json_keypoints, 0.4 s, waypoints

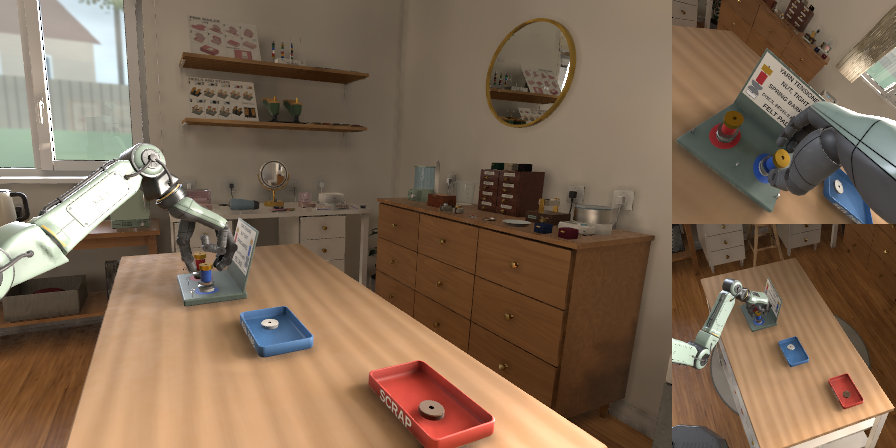R 399 563 83, 0 0 -100, 85 52 0, 40, tips 20 26 149, 31 84 150, 8 86 150, -13 49 74. Base. Camera 698 -331 345, 0 98 -18, 100 0 2
{"arm": {"points": [399.0, 563.1, 203.0, 373.6, 547.6, 82.9, 424.7, 578.8, 83.0], "thumb": [20.2, 26.2, 148.9], "index": [30.7, 84.4, 149.7], "middle": [7.7, 85.9, 150.0], "ring": [-13.4, 48.9, 74.3]}, "base": [0.0, 0.0, 0.000]}

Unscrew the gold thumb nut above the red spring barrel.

{"arm": {"points": [399.1, 563.2, 213.8, 373.4, 547.5, 93.8, 425.1, 579.0, 93.9], "thumb": [19.4, 25.8, 148.9], "index": [30.7, 84.8, 149.6], "middle": [7.7, 86.1, 150.1], "ring": [-13.4, 48.9, 79.3]}, "base": [-0.1, 0.0, 0.000]}
